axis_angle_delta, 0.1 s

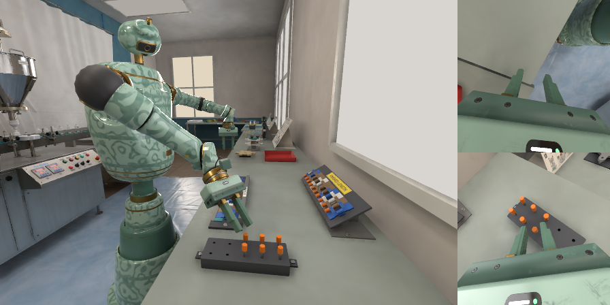R 519 -438 80, 55 -44 -71, -64 -77 -1, 26. L 377 340 119, -1 0 -100, -98 -21 0, 42. Base. Camera 555 -914 365, -14 97 -21, 99 14 -2

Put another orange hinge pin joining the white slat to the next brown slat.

right position: 0.0 0.1 -0.6; rotation: 0.48 -0.80 -0.35 0.3
left position: 0.0 0.0 0.0
base: 0.0 0.0 0.0
